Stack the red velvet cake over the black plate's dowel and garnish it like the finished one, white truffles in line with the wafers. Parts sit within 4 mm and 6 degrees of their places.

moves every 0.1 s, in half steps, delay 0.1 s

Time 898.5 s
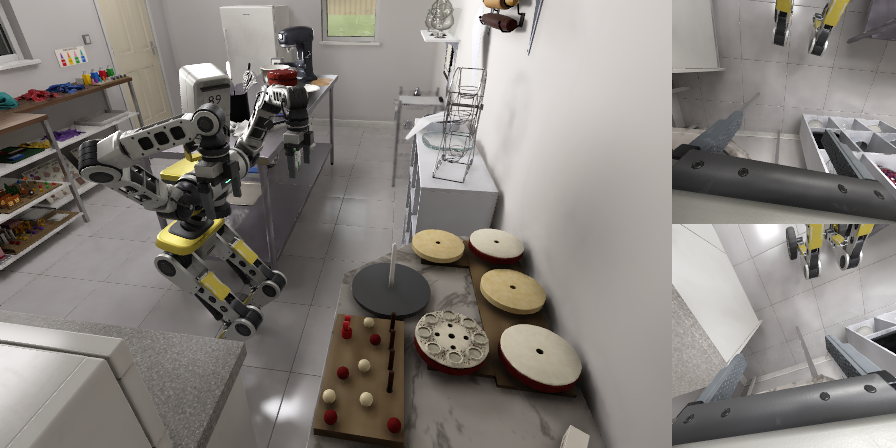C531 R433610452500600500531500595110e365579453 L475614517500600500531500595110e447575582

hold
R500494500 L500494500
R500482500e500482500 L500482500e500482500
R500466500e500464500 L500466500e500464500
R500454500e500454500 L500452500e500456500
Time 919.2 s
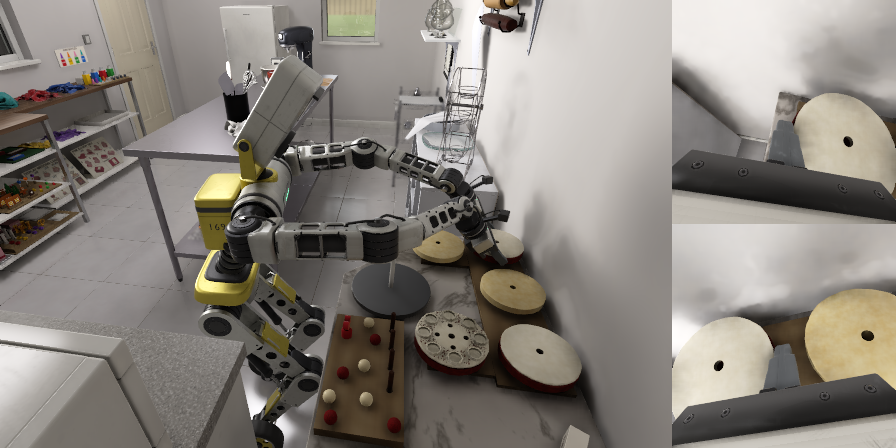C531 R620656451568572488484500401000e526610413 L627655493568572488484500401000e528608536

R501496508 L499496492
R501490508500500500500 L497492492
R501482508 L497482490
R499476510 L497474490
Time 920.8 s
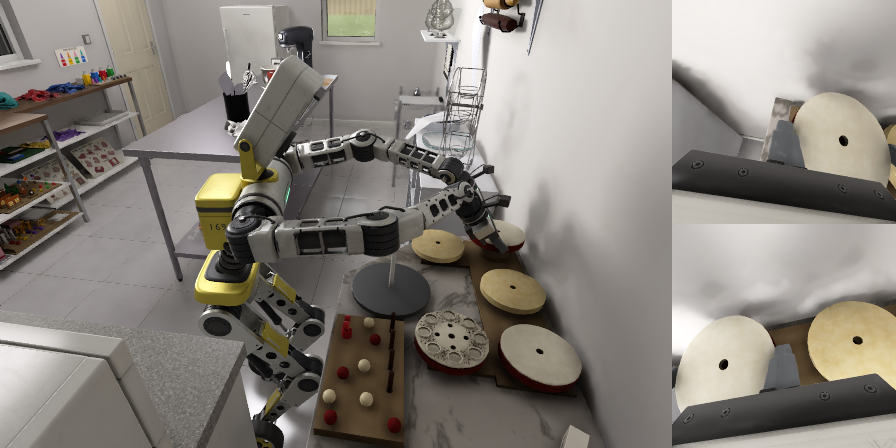C531 R616643453568572490486499401000e524603410 L621642492569572491487501401000e525596540

R431432513500486498500 L412434504498488500500
R429432513500486500500e473454451 L409434502498488500500
R425432512502486500500 L407434502498488500500
R421438512502484500500 L404438503500488502500
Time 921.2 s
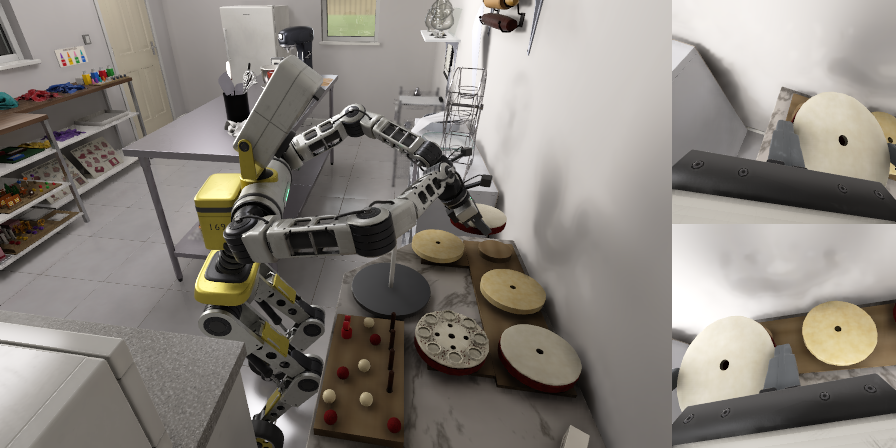C531 R601629455570572496495499400000e519595400 L602629494570571497496500400000e518580550

R419446513500484502500 L400446503500488502500e453438526
R415458513500484500500 L394460504498486500500
R409472516502482500500 L388472505498484500500
R407486514502482500500 L383486503498484500500
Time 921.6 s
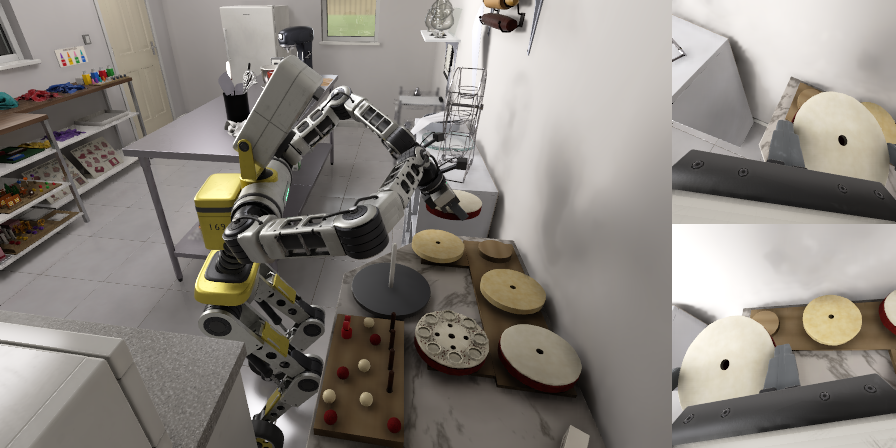C531 R583621457570572504506499400000e513590391 L580620496570572505507500400000e508569555

R405494515502482500500e471488462 L383494503500484500500e457460510
R405498515500482502500 L384498505500484500500e458460504
R407500514500482502500 L385500503498486502500e460464499
R419500513502484500500 L400502503498486502500
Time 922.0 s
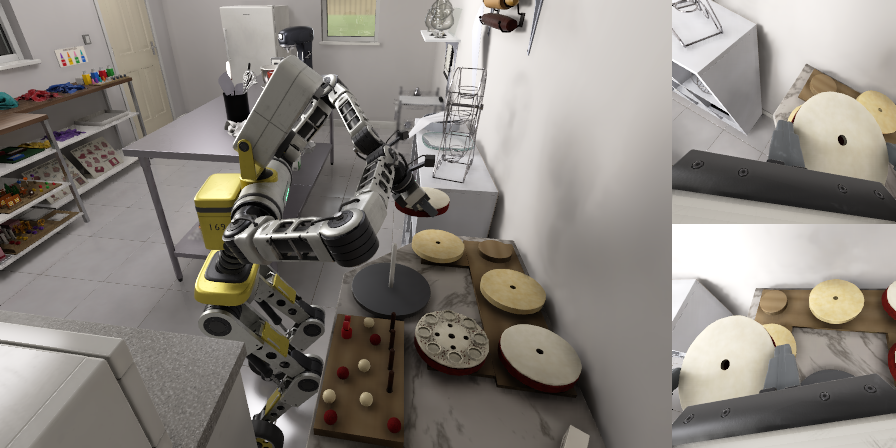C531 R563620459568572512518499402000e507588383 L556620497568572513519500402000e499561557

R433500511502486500500 L420502503500488500500
R461500507 L454500500
hold
L498498500
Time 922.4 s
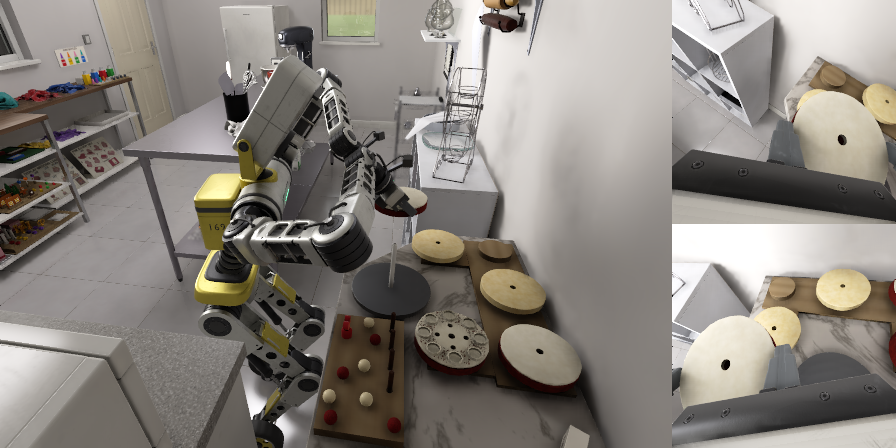C531 R555621460568572516523500403000e505588381 L545620498568572517524500403000e496558556

R498498502500498500500
hold
R498498502
B500500499
B500500497
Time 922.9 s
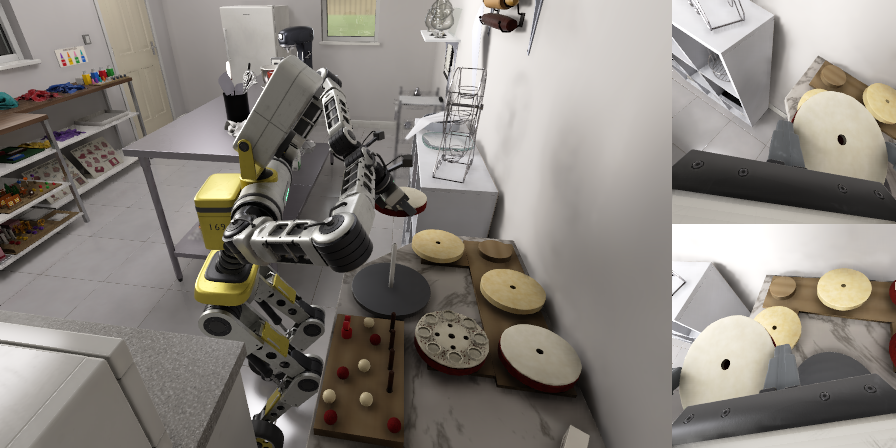C531 R555621460567572516524499403000e505588381 L545620498567572517524500403000e496558556

B500500494
B500500491
B500500489
B500500487
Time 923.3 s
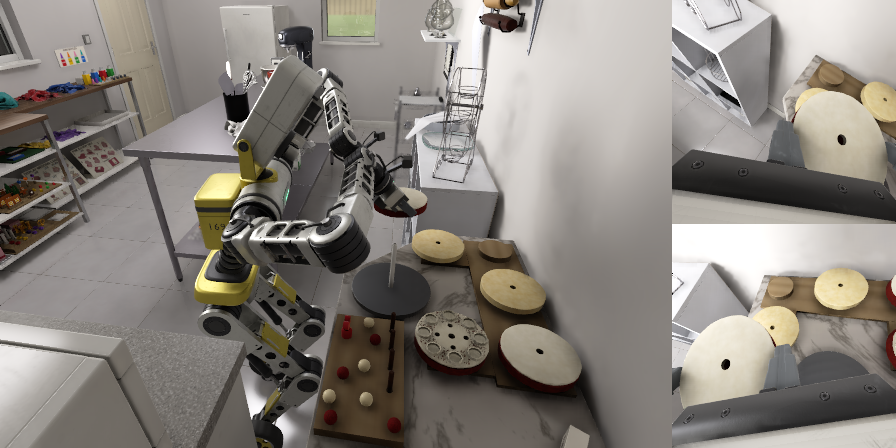C531 R554620458568572515522499402000e503588379 L545620496568572516522500403000e497558554

B500500486
B500500485
B500500484
B500500483
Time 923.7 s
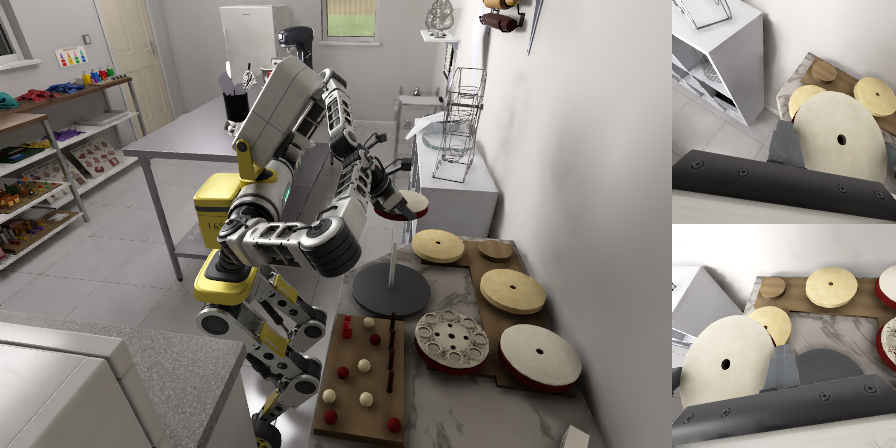C531 R553620454568572512518499402000e499588377 L546620492568572513519500402000e500558552

B500500483
B500500484
B500500485
B500500486
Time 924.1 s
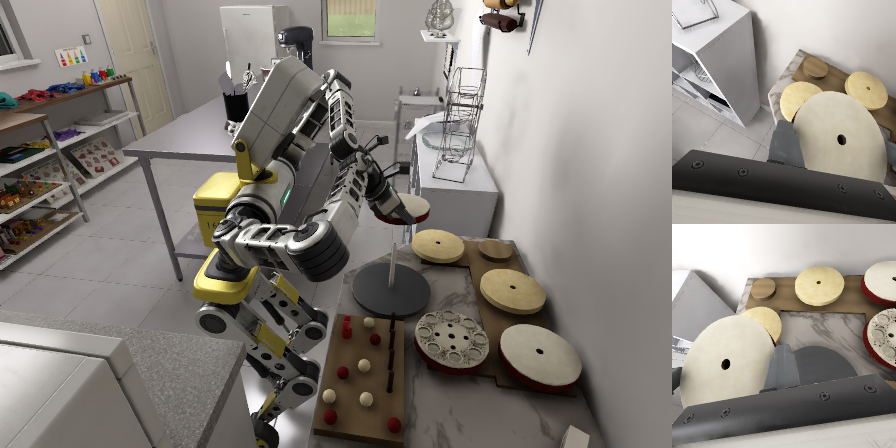C531 R551620448569572509513499401000e493588374 L546620486569572509513500401000e504558549

B500500488
B500500490
B500500493
B500500495
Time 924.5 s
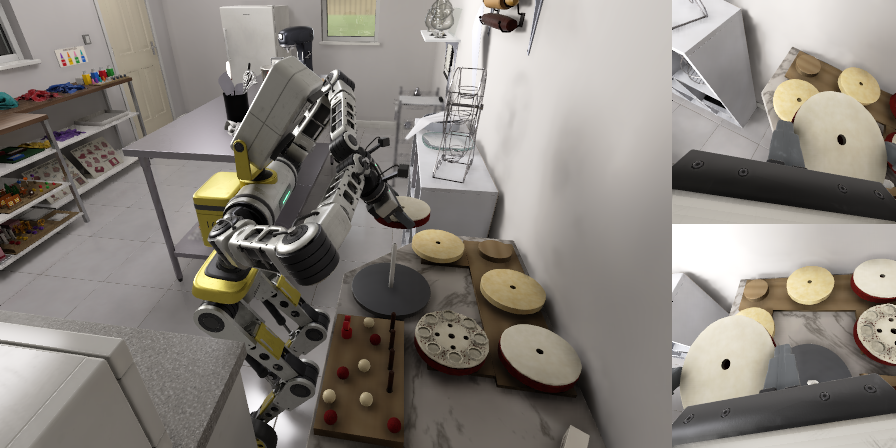C531 R550620444569572506510499400000e490588372 L546620483569572507510500400000e506558547

hold
B500500499
B500500497
B500500494
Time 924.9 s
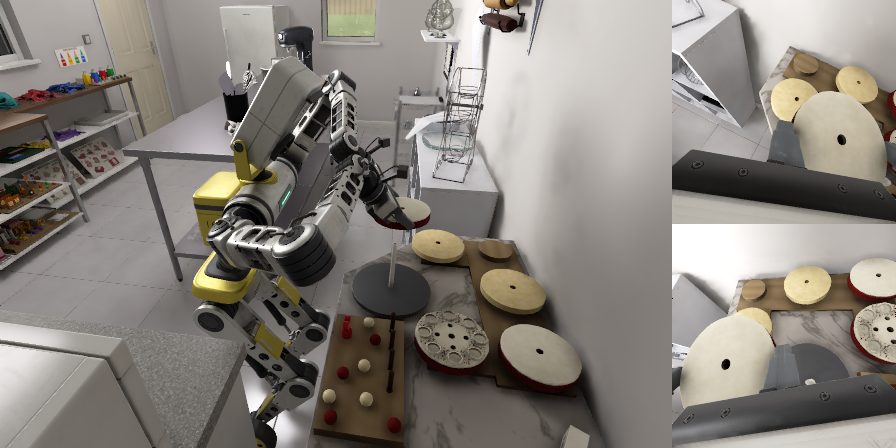C531 R550620443569572506509499400000e489588372 L546620481569572506509500400000e507558546

L499500498 B500500492
B500500490
B500500487
B500500486
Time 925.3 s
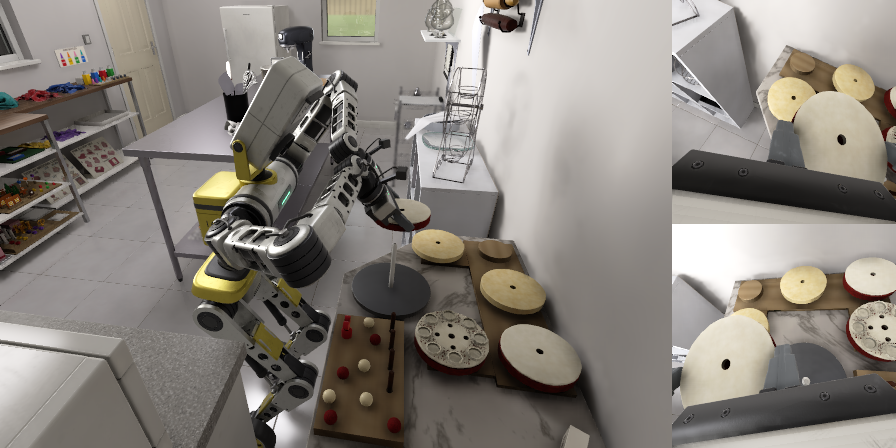C531 R549620441569572504507499400000e487588371 L546620479569572505507500400000e508558545

B500500485
B500500484
B500500483
B500500483
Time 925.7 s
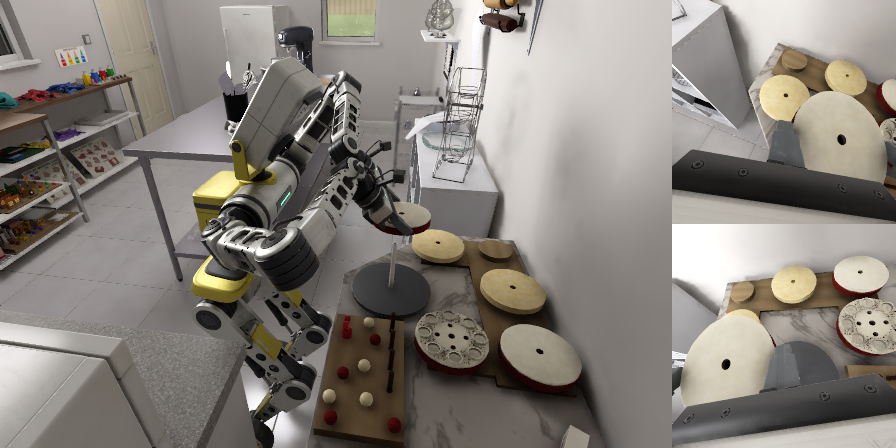C531 R547620435569572501501499400000e480588368 L546620474570572501502500400000e512558541

B500500483
B500500484
B500500485
B500500486
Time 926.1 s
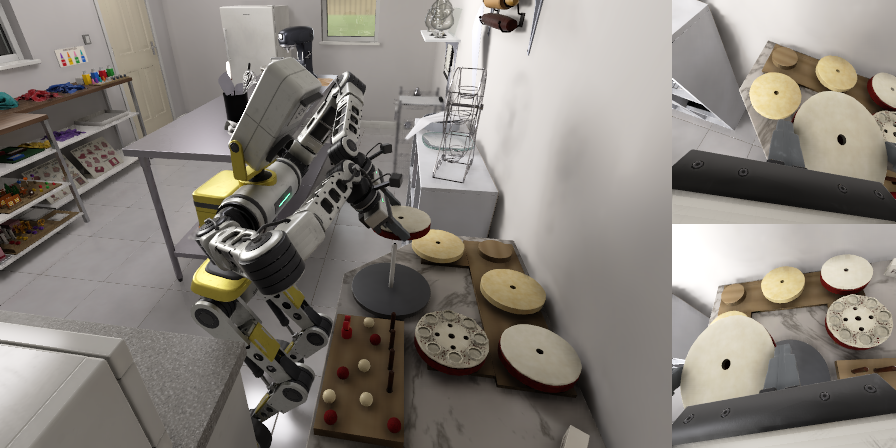C531 R545620430569572497497499400000e475588367 L546620468570572498497500400000e515558537

B500500488
B500500490
B500500492
B500500494
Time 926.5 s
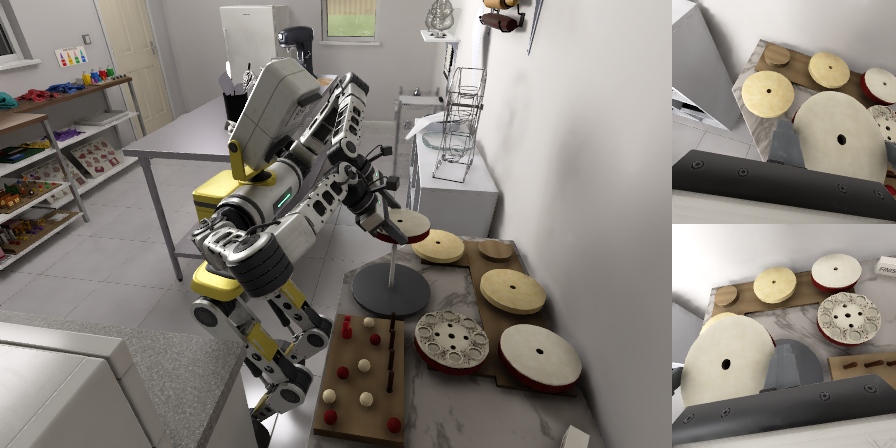C531 R543620427569572495493499400000e472588366 L545620465569572496493500400000e516558535

hold
B500500499
B500500497
B500500493
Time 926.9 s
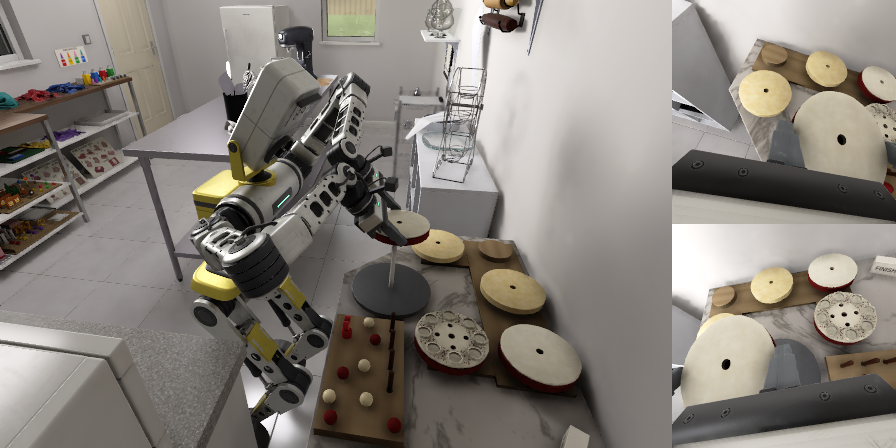C531 R542620425569572494492499400000e470588365 L545620464569572495492500400000e517558534

B500500489
B500500486
B500500485
B500500485
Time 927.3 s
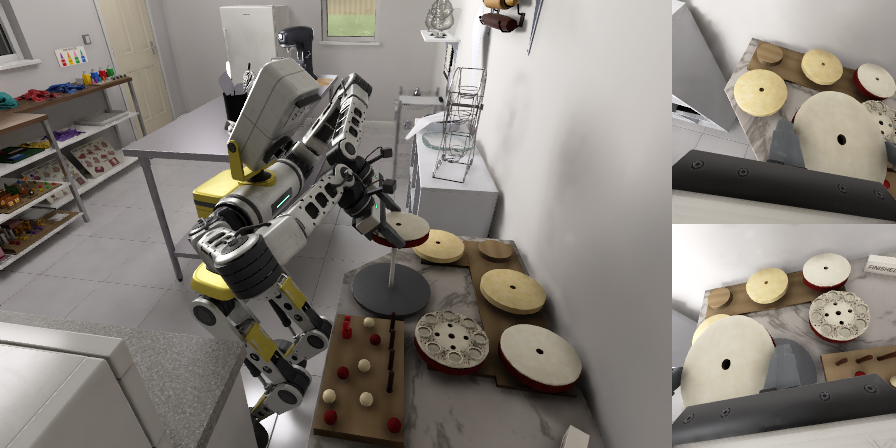C531 R541620423569572492489499401000e467588364 L545620461569572493489500401000e518558532

B500500485
B500500486
B500500488
B500500491
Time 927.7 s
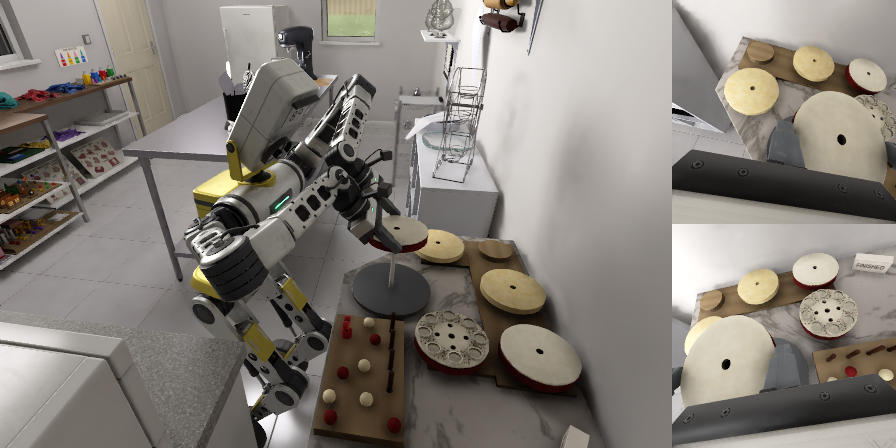C531 R538620418569572489484499401000e461588363 L543620456569572489484500401000e521558528

hold
hold
hold
R500508500 L500508500
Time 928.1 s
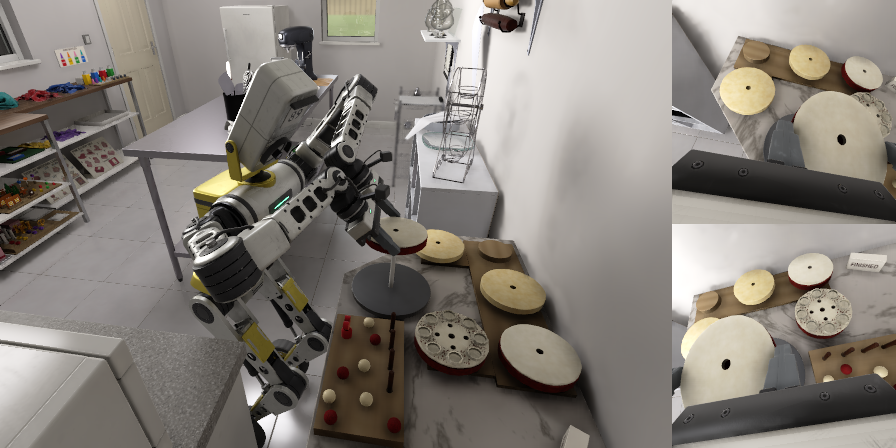C531 R537620417568572488483499401000e460588363 L543620454569572489483500401000e521558527

R500516500 L502516499
R502520499 L502520499
R502520499 L500520500
R500526500 L497526499
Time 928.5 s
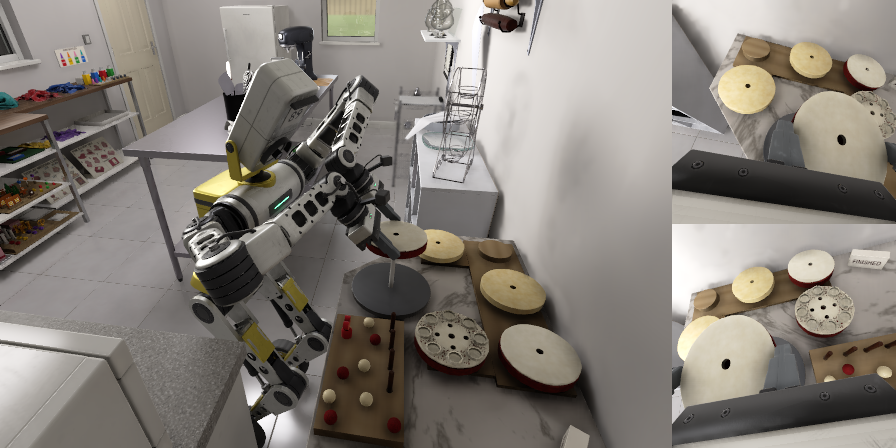C531 R537624416568572488483499401000e460589363 L543624454569572489483500401000e522558526

R498534501 L499534498
R498550501 L500550500
R500560500 L500562500
R500568500 L500568500e514516466
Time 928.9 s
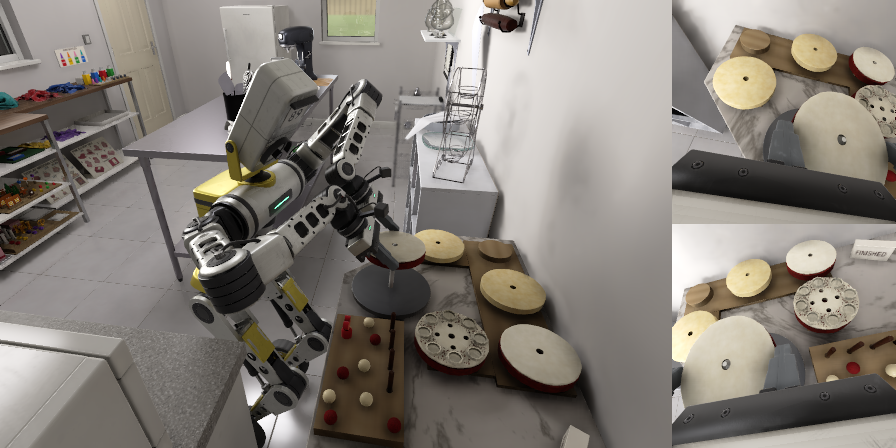C531 R537635416568572488483499401000e462594361 L543635454569572489483500401000e525562521

R501568502 L500568500
R498568501 L498568501
R498568501 L500566500
R498564501 L499562498
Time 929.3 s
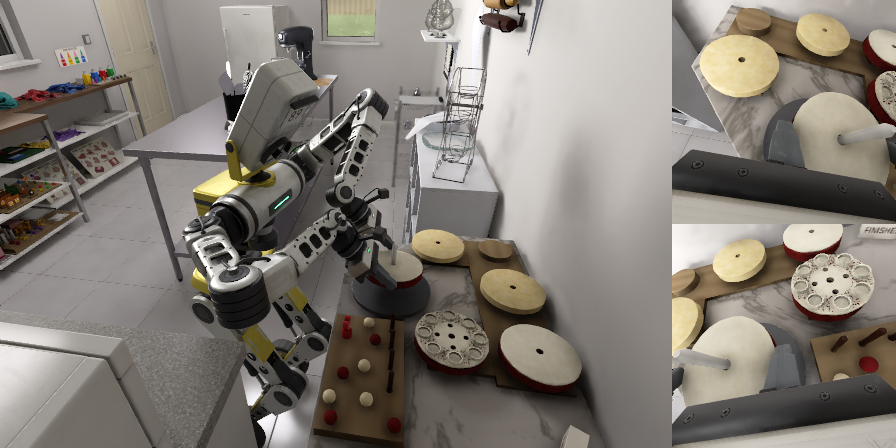C531 R537649416568572488483499401000e464602360 L544649454569572488483500401000e529567514

R499554503 L497554499
R498536501 L499536498e504516476
R498520501e504506502 L500518500
Re501496502 L500506500
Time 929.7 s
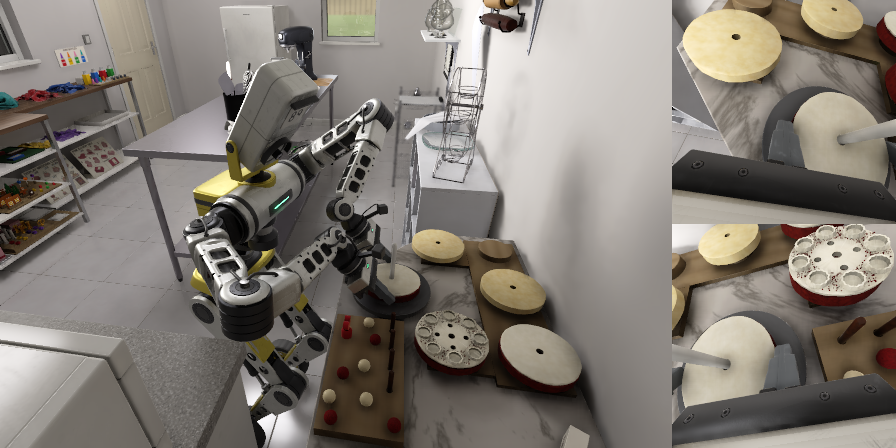C531 R537658416568572488483499401000e465607360 L543658454569572489484500401000e531571508

R501500502
hold
hold
R500498496 L501500502
R498498489 L502500511
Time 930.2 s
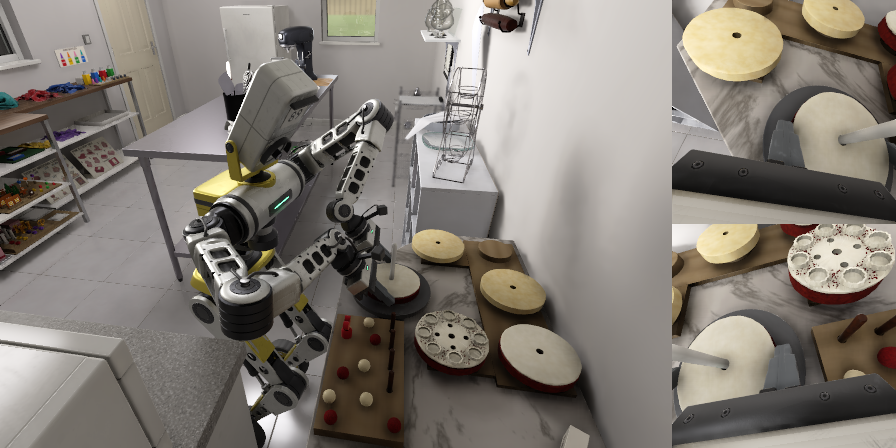C531 R537659416568572488483499401000e465606360 L543658455569572489483500401000e531571508

R498496480 L502498520
R495490477 L505492523
R498464485 L502464515
R500434496 L501434506
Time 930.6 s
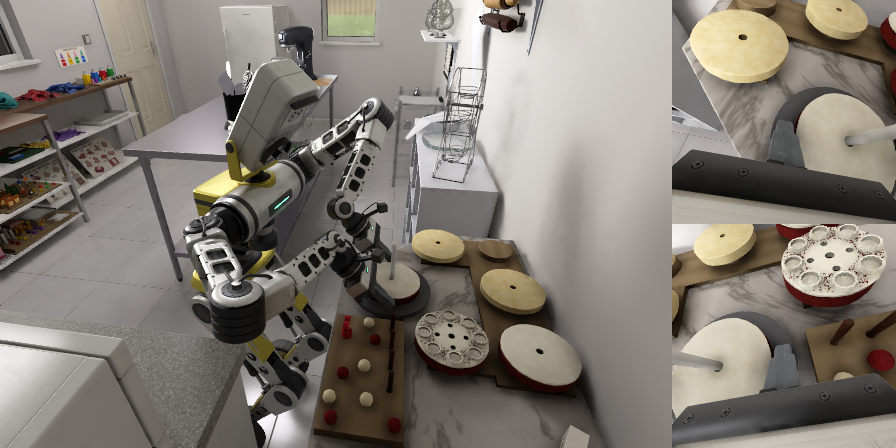C531 R536657412568572488483500401000e460605358 L544657458569572488483500401000e531569514

R501412502 L501412502e470456551
R501404502 L501402502e465458554
R506402506 L505400504e467466557
R514408515499502503500 L514408512501502502500
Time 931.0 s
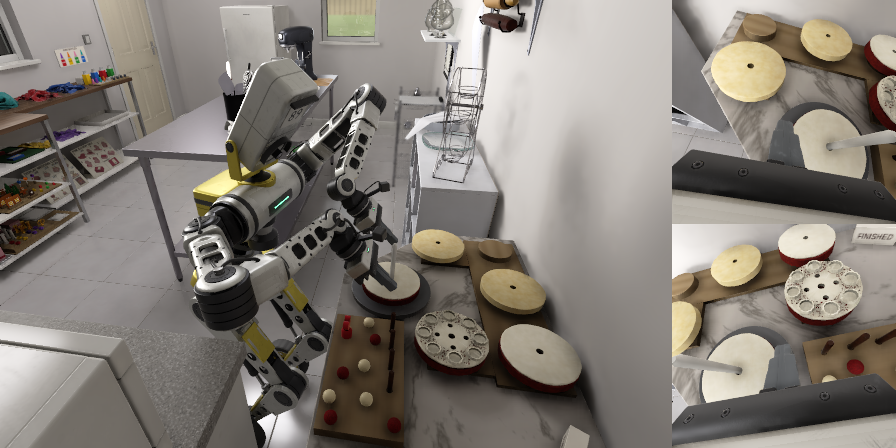C531 R536638412569572488483500401000e458595359 L544638459569572488483500401000e524560526

R527438537501510509500 L542440531502508508500
R542476559503518517500 L569476549503516517500
R552508571504520519500 L584508561505520520500
R554526570504520519500 L585526563506520517500
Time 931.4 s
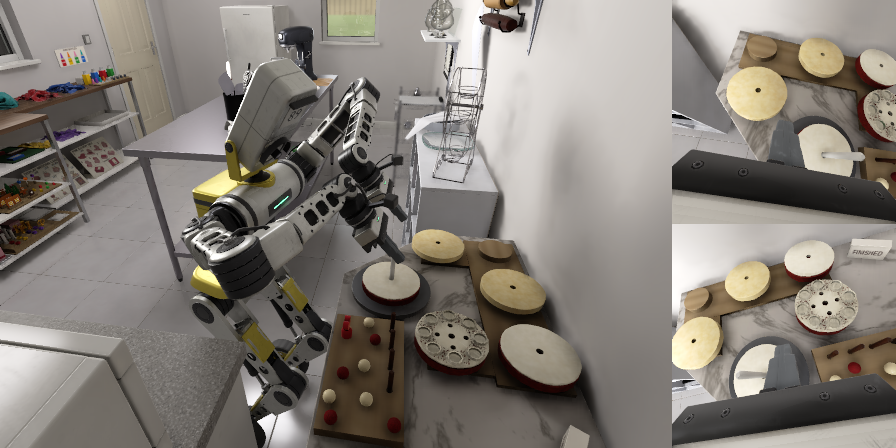C531 R542627420563576485477499403000e468588368 L552627465563576485477500403000e526564541

R553534568506520517500e580496587 L583530560506520517500e512560577
R552532571508520516500 L583532560506520517500
R553532573508520516500 L583532560508520516500e513562548
R554534575508518516500 L581534561509520515500e517566536
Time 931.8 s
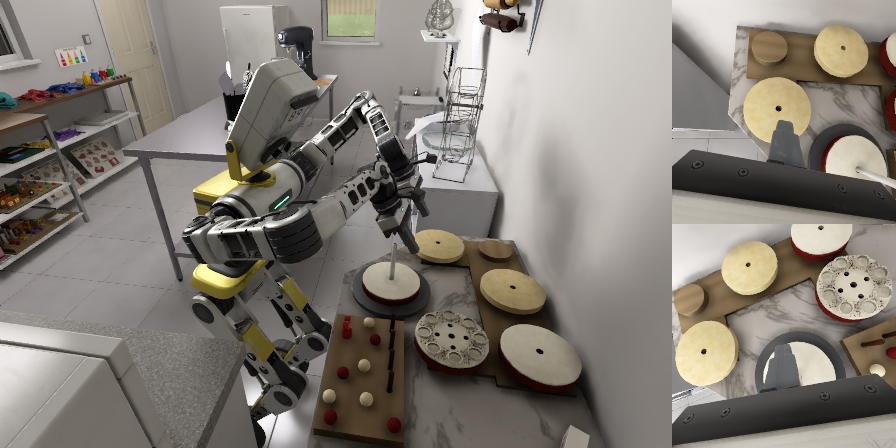C531 R555634437547586479461499408000e490588392 L573634480547586480462500408000e530581561

R553538573509520518500 L582536558510522517500e516550518
R549540569510520517500 L576540552510522517500
R537548550508514509500 L556546539507514512500
R526548528504506502500 L533548524503506505500
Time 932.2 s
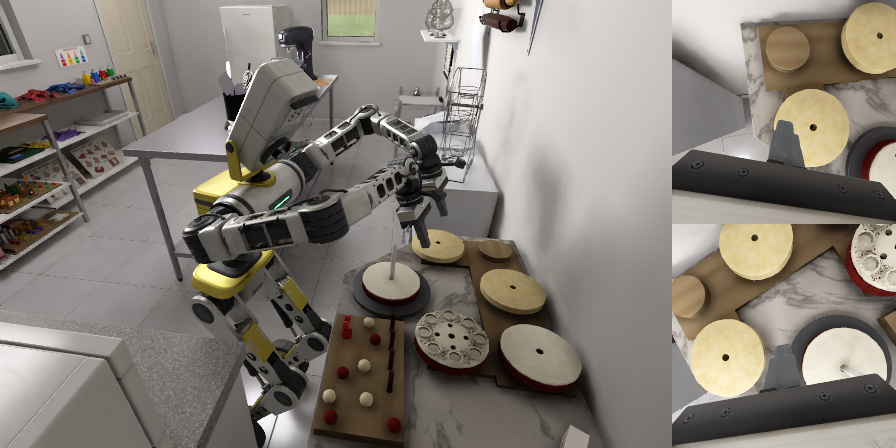C531 R566642452532592479448499415000e499595412 L590642492533592480448500414000e533590563

R513530511 L514530512
R504510502 L503510505501502497500
hold
R500500500
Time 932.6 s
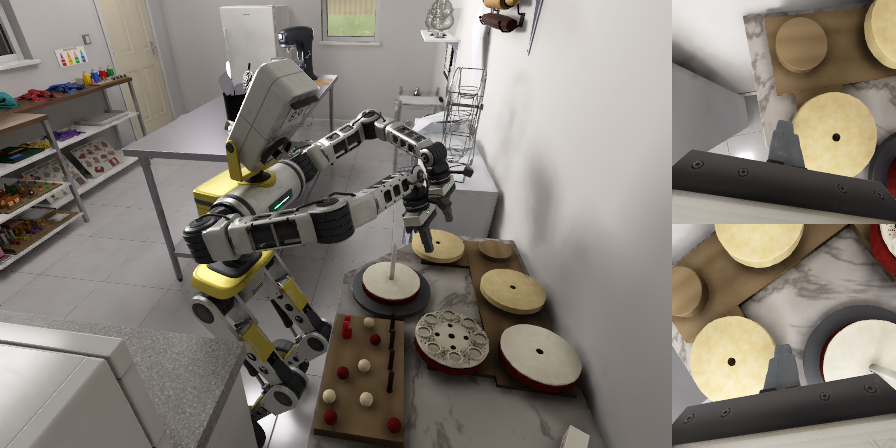C531 R568648455531593480447499415000e500598414 L592648494532593480447500415000e534592564

R502500499
hold
R500510500 L501510497
R500530500 L501532497
R502544499 L501546497e509522499
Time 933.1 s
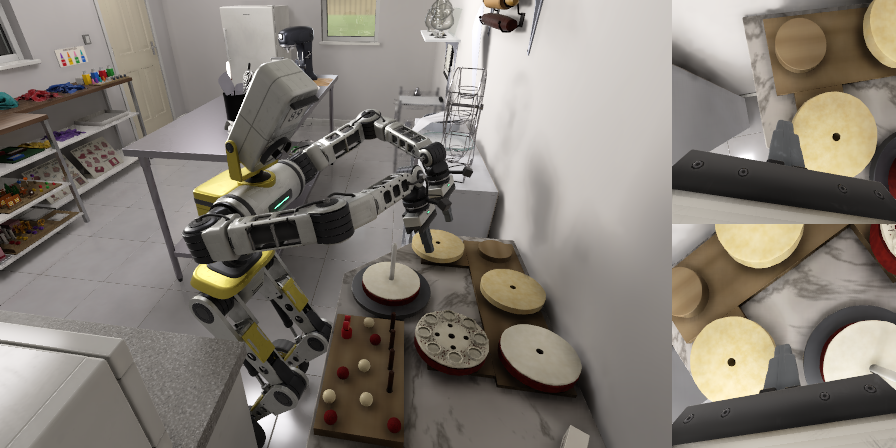C531 R568649455532593480447500415000e501599414 L592649494532593480446500416000e534593564

R502546499 L502546499e508526502
R501534502 L498534497
R504518507 L496518493
R506506510 L495506491500498500500
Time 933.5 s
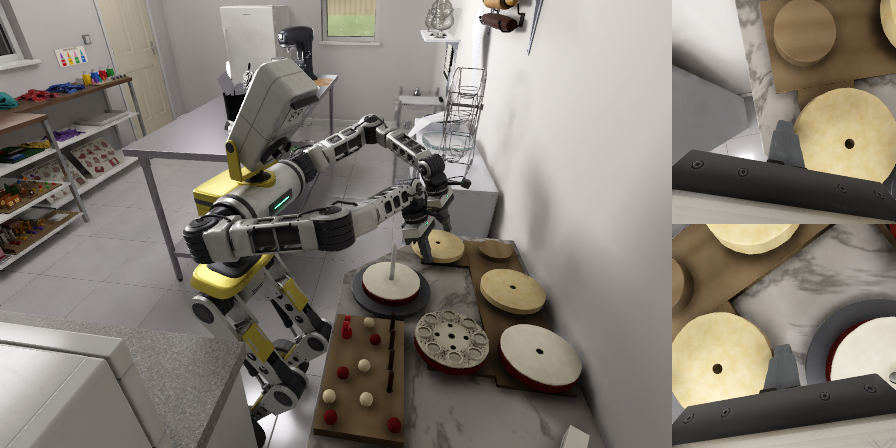C531 R568658455532593480447500415000e501603414 L592658493532593480446500416000e536596564

R506502510 L495502491
R504498507 L496498493
R503494505 L496494493
R501486506 L496488493
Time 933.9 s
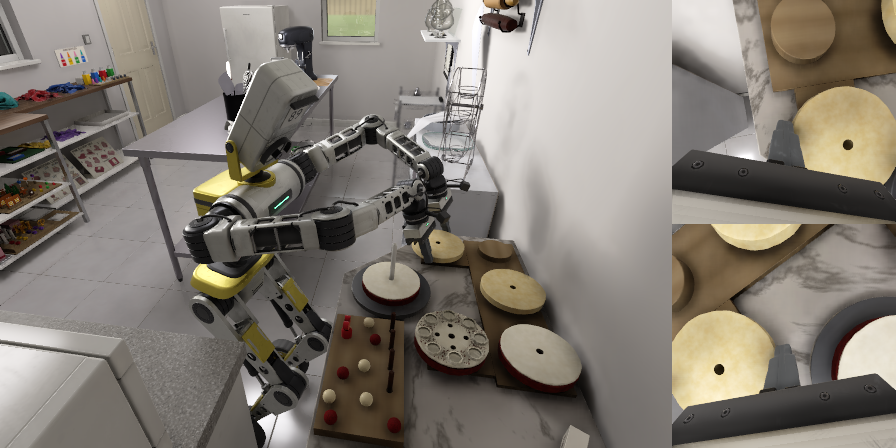C531 R569658456531593479447499415000e502603416 L592658492532593481448501415000e536596563

R501478506 L496478493498502501500
R501472506 L496472493
R500470504e496476505 L497468495
R500468504e495476503 L497468495
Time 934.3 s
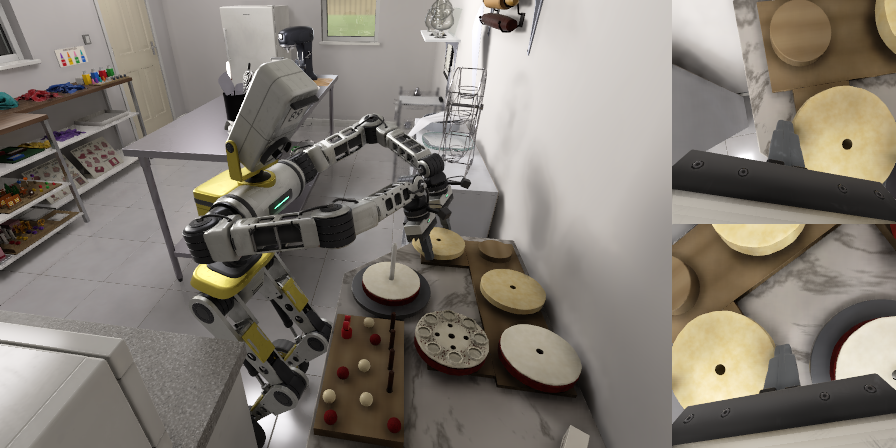C531 R570654456531593479447499415000e501600417 L591654492532593481447501415000e536595563

R500472504 L498472497
R500480504 L498480497
hold
hold
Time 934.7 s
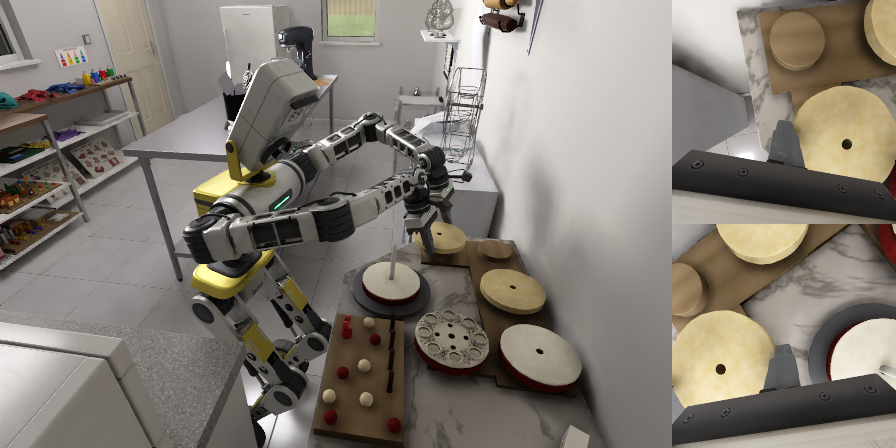C531 R569650456531593479447499415000e501598417 L591650492532593481447501415000e535594563

hold
R502466503 L498466497
R501432502 L497432495
R495410499 L491410489
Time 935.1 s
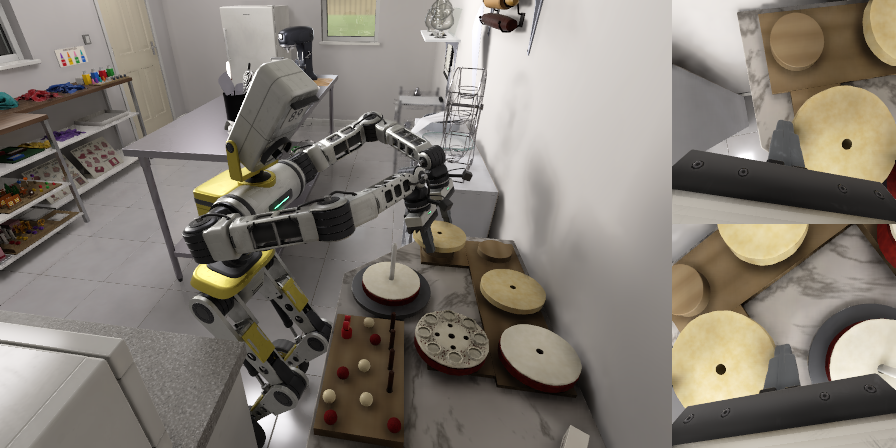C531 R570646456531593479447499415000e500596418 L592645492532593481447501415000e535592563

R486406492 L484406482
R476410479 L472408470e490456480
R461416467 L461414458
R451424457e471454445 L450424448
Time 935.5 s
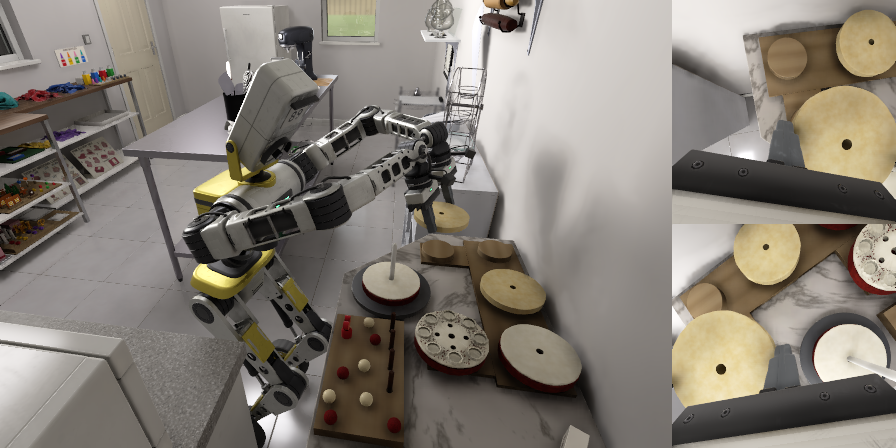C531 R566627453531593479447499415000e496587413 L588627488532593481447501415000e533584559

R448432452e466456439 L443432444
R442442446e461464432 L438442439
R438452444 L433452435
R435464439 L431464432
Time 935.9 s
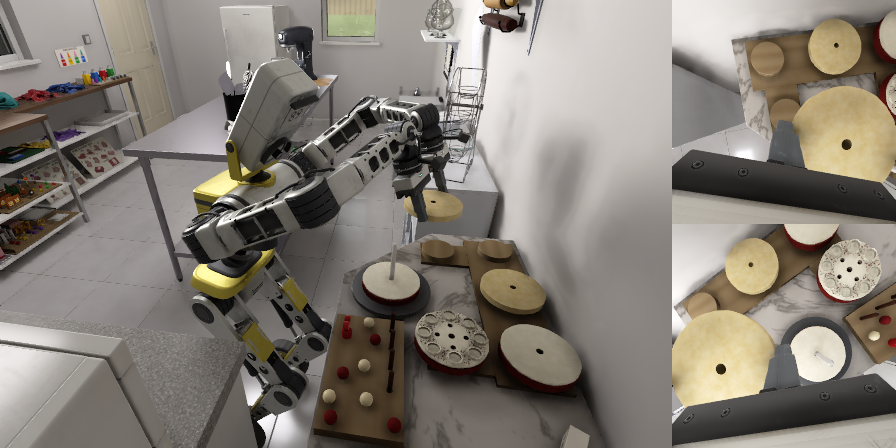C531 R556615443532593479447499415000e491581403 L578615478532593481447501415000e532577554

R431474436 L429474429
R430486435 L428486427
R431498436e446502425 L426500428
R436522440e446512430 L432522434
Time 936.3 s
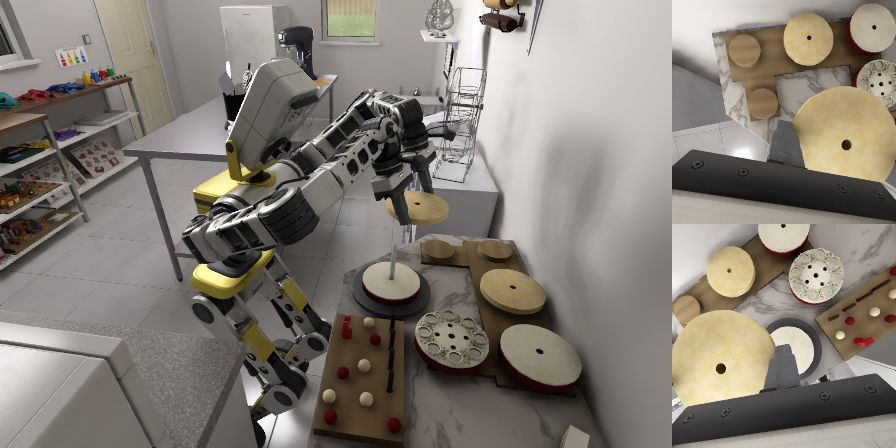C531 R540610427532593479447499415000e478579382 L562610462532593481447501415000e531569541

R444542450e454524435 L442544442
R464556468e472530454 L460556461
R485554486 L479554480
R495534499 L491534494
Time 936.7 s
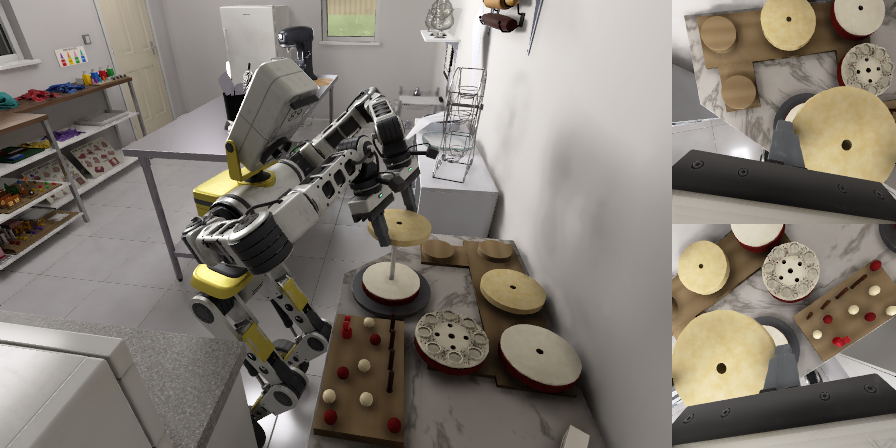C531 R530620418532593479447499415000e471585372 L552620453532593481447501415000e532569535

L495512496
hold
hold
R499506503 L497506495
